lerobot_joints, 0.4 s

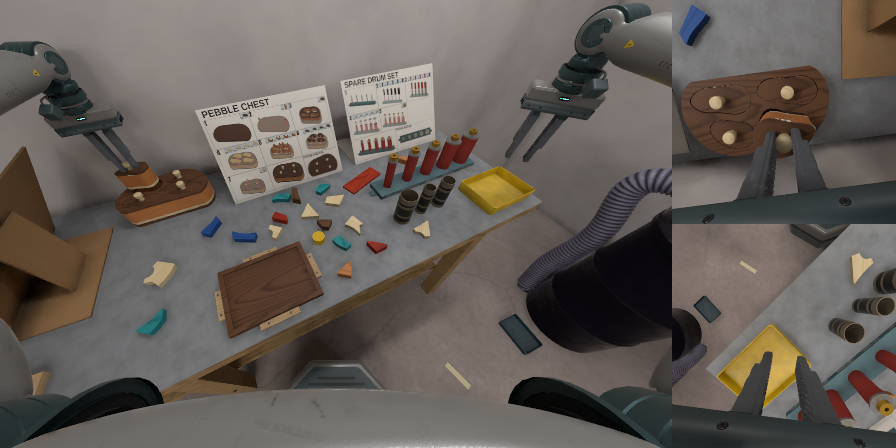R joints 109 56 -105 77 -81 93 -134, 656 -496 217, 1 0 -100, 44 90 0, 32. L joints 100 54 -102 51 -83 90 -158, 684 623 159, 0 0 -100, -44 90 0, 20. Torso joints 741. Base. Head 0 52. Camera 132 0 579, 62 0 -79, 0 -100 0
{"right_j1.pos": 108.8, "right_j2.pos": 56.4, "right_j3.pos": -104.7, "right_j4.pos": 77.1, "right_j5.pos": -80.5, "right_j6.pos": 92.9, "right_j7.pos": -134.3, "right_grip.pos": 25, "left_j1.pos": 99.5, "left_j2.pos": 53.9, "left_j3.pos": -101.9, "left_j4.pos": 50.5, "left_j5.pos": -83.0, "left_j6.pos": 90.3, "left_j7.pos": -157.6, "left_grip.pos": 16, "t1.pos": 740.8, "forward.pos": 0.0, "left.pos": 0.0, "turn_left.pos": 0.0, "pan.pos": 0.0, "tilt.pos": 51.7}

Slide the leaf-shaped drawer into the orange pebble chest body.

{"right_j1.pos": 108.8, "right_j2.pos": 56.4, "right_j3.pos": -104.7, "right_j4.pos": 77.1, "right_j5.pos": -80.5, "right_j6.pos": 92.9, "right_j7.pos": -134.3, "right_grip.pos": 25, "left_j1.pos": 98.4, "left_j2.pos": 54.0, "left_j3.pos": -101.8, "left_j4.pos": 51.1, "left_j5.pos": -83.0, "left_j6.pos": 89.2, "left_j7.pos": -157.0, "left_grip.pos": 0, "t1.pos": 740.8, "forward.pos": 0.0, "left.pos": -0.1, "turn_left.pos": 0.0, "pan.pos": -0.1, "tilt.pos": 51.6}
